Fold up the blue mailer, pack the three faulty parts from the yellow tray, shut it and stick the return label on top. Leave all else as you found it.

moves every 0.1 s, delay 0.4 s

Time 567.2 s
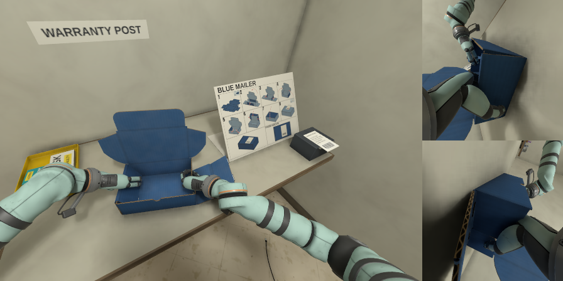C539 R485616352484543589401493486000t511532604i521541605m503543604e580608287 L433619343493582557401502485037t513480604i518428605m503433605e383590252 E490530

Lt499497500m500501500
L500498501
L500498501
Lt500498500
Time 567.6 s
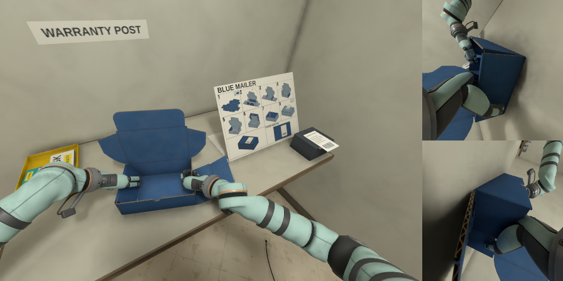C539 R485616352484543589401493486000t511532604i521541605m503543604e580608287 L433619343490582557401500483034t513476604i518427605m503432606e383589251 E490530

L499499501
Lt500497500
hold
Lt500498500
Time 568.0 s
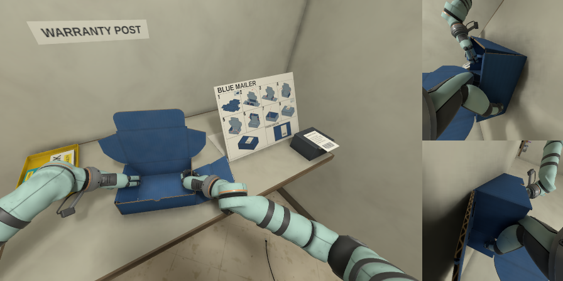C539 R485616352484543589401493486000t511532604i521541605m503543604e580608287 L433618343491582557401500483032t512474604i518427605m503431606e383589252 E490530

Lt500497500
hold
Lt500497500
Lt501490496i499510500m500505499
Lt503477488i499520498m500511497
Lt505466479i499529495m501515496
